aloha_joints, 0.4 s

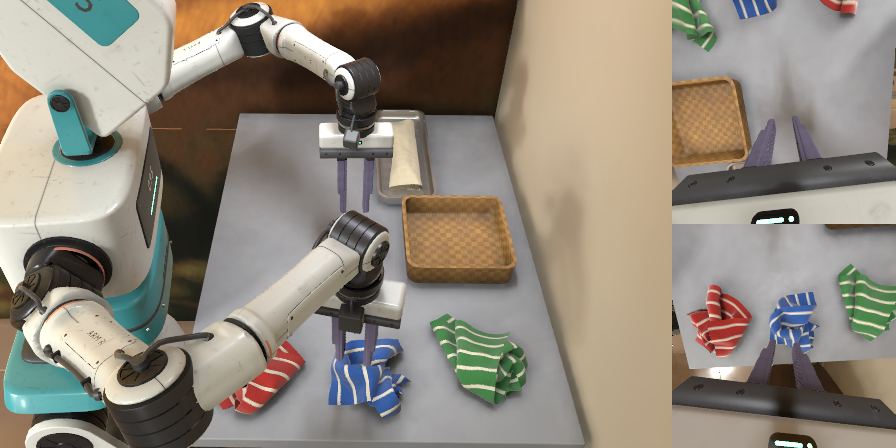R joints 126 51 -117 103 -66 83 -25, 447 -245 116, 1 8 -100, 95 -32 -1, 31. L joints 106 27 -94 87 -73 91 -35, 490 96 112, -1 -8 -100, -100 8 0, 31. Torso joints 301. Base. Camera 357 -829 938, 8 72 -68, 99 -10 0
[1.852, 0.469, -1.639, 1.512, -1.278, 1.584, -0.608, 0.25, 2.202, 0.889, -2.048, 1.806, -1.146, 1.456, -0.436, 0.24, 0.301, 0.000, 0.000, 0.000]

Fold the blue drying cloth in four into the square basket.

[1.805, 0.257, -1.622, 1.353, -1.290, 1.526, -0.541, 0.25, 2.174, 0.949, -2.047, 1.857, -1.172, 1.419, -0.513, 0.24, 0.301, 0.000, 0.000, 0.000]
